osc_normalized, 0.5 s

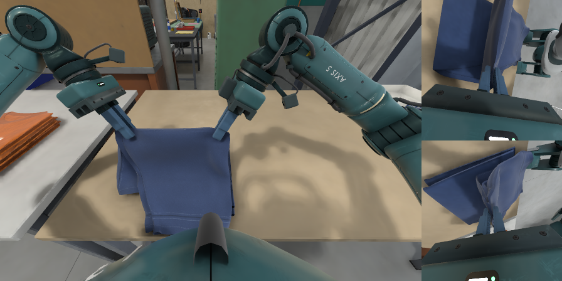R 373 -18 160, -16 47 -87, -98 2 19, 8. L 378 192 158, -19 -45 -87, -98 3 20, 8. Base. Head 0 43. Camera 112 0 378, 73 0 -68, 0 -100 0

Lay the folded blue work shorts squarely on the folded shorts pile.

[0.207, 0.004, -0.191, 0.004, 0.072, 0.005, 0.90, 0.204, 0.003, -0.193, 0.007, 0.081, -0.004, 0.91, 0.000, 0.000, 0.000, 0.000, 0.000]
